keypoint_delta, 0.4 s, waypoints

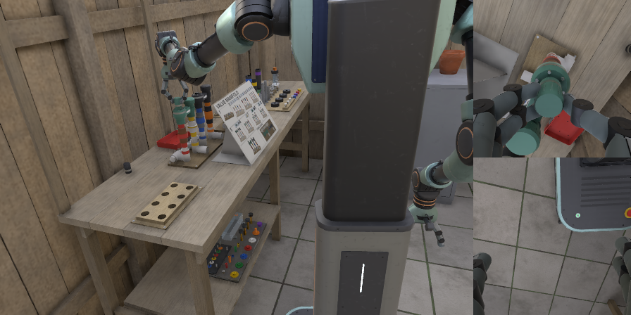R 518 766 864, 0 100 0, -99 0 11, 126, tips 0 -75 146, 12 74 147, -12 74 147. L -278 377 1367, 0 100 1, -100 0 -4, 16, tips 0 16 144, 12 -19 146, -12 -15 145. Base. Camera 1451, -3 43 90, 100 8 0

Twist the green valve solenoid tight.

R500500500500500499501500499 L500503503523499516479499479t500470482i500530487m500524489 B500500500
